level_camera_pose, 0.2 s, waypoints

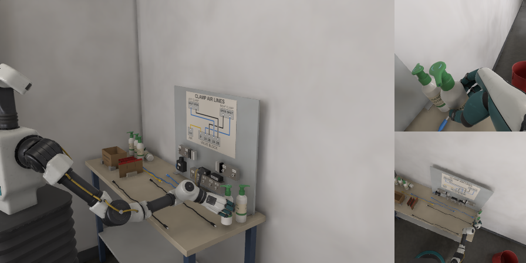R 133 696 1312, 49 61 62, 78 0 -63, 43, tips 15 17 124, 22 75 125, 4 75 125, -12 70 122, -27 72 109. Base. Camera 809, 0 26 97, 100 0 0
R533674578549561562578500437043t500500500i500500500m500500500r500500500l500500500 B500500500

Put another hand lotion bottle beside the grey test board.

R533679578550561562578500437029t503532491i499482496m500490497r501496499
